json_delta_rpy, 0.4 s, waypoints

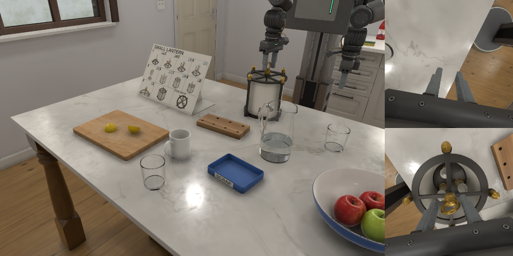R 566 -19 235, 0 0 -100, 97 -22 0, 47. L 448 282 181, -1 0 -100, -99 -13 1, 28. Base. Camera 1782 543 622, -67 -57 -48, -65 76 0

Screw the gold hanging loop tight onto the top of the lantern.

{"right": {"position": {"x": -0.2, "y": 0.5, "z": 0.7}, "rotation": {"roll": 0.5, "pitch": 0.0, "yaw": 51.1}, "grip": 0.07}, "left": {"position": {"x": 0.0, "y": 0.0, "z": 0.1}}, "base": {"forward": -0.1, "left": 0.0, "turn_left": 0.0}}
